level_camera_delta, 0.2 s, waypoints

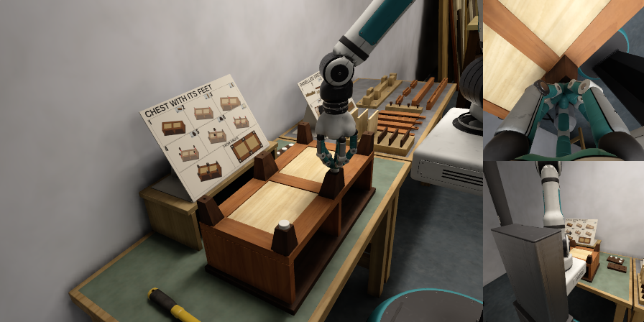R 202 458 824, 0 100 1, 68 0 -74, 4, tips 0 -10 145, 10 -3 144, 6 9 144, -5 8 144, -9 -3 144. Base. Camera 1457, -5 46 89, 99 11 0

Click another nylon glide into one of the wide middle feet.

R499497499500500500506t500491500i507497501m505506501r495507501l492497501 B500500500
